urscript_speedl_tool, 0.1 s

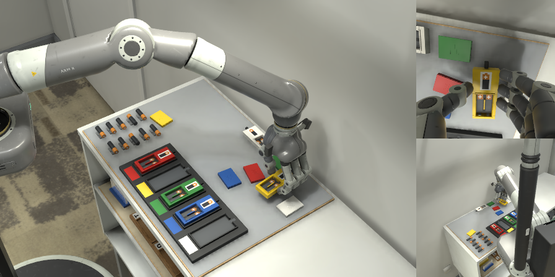R 173 1190 1092, 0 100 0, 64 0 -77, 44, tips 0 -35 176, 30 32 178, 0 32 178, -30 32 178. Base. Camera 1248, -2 69 72, 100 2 0

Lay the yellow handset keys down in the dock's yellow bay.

speedl(in_tool([-0.085, -0.093, -0.061, 0.00, 0.00, 0.04]), a=5)
rq_move(207)
set_thumb([0.000, 0.000, 0.000])
set_index([0.000, 0.000, 0.000])
set_middle([0.000, 0.000, 0.000])
set_ring([0.000, 0.000, 0.000])
set_base([0.000, 0.000, 0.00])
